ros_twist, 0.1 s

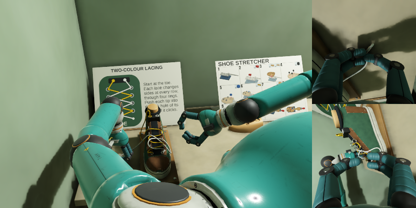R 493 -106 139, 69 52 -50, -40 -29 -87, 13, tips 0 -16 130, 12 15 130, -12 14 130. L 614 97 10, 1 0 -100, 72 70 1, 0, tips 0 8 129, 12 -4 131, -12 -2 131. Base. Camera -125 320 613, 79 -42 -44, -49 -87 -5

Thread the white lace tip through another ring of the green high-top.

right_twist: {linear: {x: 0.000, y: 0.000, z: 0.000}, angular: {x: 0.00, y: 0.00, z: 0.00}}
right_gripper: {position: 0.013}
right_thumb: {thumb_x: 0.000, thumb_y: 0.000, thumb_z: 0.000}
right_index: {index_x: 0.000, index_y: 0.000, index_z: 0.000}
right_middle: {middle_x: 0.000, middle_y: 0.000, middle_z: 0.000}
left_twist: {linear: {x: 0.000, y: -0.006, z: 0.039}, angular: {x: 0.00, y: 0.00, z: 0.00}}
left_gripper: {position: 0.000}
left_thumb: {thumb_x: 0.000, thumb_y: 0.000, thumb_z: 0.000}
left_index: {index_x: 0.000, index_y: 0.000, index_z: 0.000}
left_middle: {middle_x: 0.000, middle_y: 0.000, middle_z: 0.000}
cmd_vel: {linear: {x: 0.000, y: 0.000}, angular: {z: 0.00}}
